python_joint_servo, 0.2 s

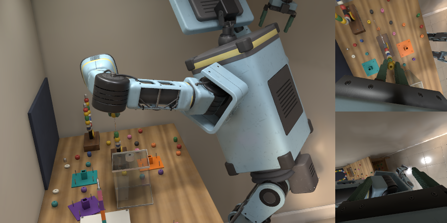R joints 162 -2 26 125 23 110 79, 31 -380 483, 35 0 -94, -77 -57 -28, 110. L joints 143 62 -113 113 -67 77 146, 445 271 250, 4 -25 -97, -99 -16 0, 20. Torso joints 449. Base. Camera -442 1252 765, 51 -78 -37, -85 -52 -6
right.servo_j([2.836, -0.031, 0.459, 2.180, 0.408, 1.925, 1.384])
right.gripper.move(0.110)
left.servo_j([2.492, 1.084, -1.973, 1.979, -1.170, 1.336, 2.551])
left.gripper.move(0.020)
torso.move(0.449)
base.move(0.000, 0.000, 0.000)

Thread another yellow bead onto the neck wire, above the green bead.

right.servo_j([2.835, -0.031, 0.459, 2.181, 0.408, 1.924, 1.384])
left.servo_j([2.484, 1.085, -1.975, 1.983, -1.177, 1.328, 2.552])
left.gripper.move(0.000)
